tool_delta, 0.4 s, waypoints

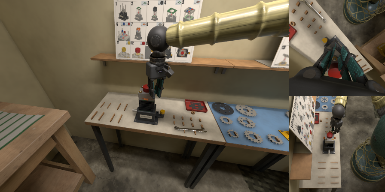R 51 288 444, -1 100 1, -94 0 -35, 19. Camera 509, 0 57 82, 100 0 0

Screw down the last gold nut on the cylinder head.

R497494500500500468500
